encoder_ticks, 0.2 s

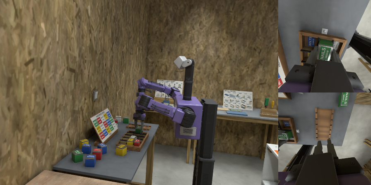R joints 151 82 47 109 -29 -132 67, 420 -415 221, 0 0 -100, 12 -99 0, 20. L joints 106 -11 73 77 -43 -89 12, 406 -160 79, 0 0 -100, -99 12 0, 45. Torso joints 741. Base. Camera 246 1720 682, 9 -98 -16, -99 -10 5
3769,2981,2583,3293,1717,549,2812,20,3256,1917,2880,2921,1560,1034,2189,45,741,0,0,2048

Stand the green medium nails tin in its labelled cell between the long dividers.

3769,2982,2583,3294,1717,550,2812,20,3236,1916,2872,2922,1536,1047,2189,43,741,0,0,2048
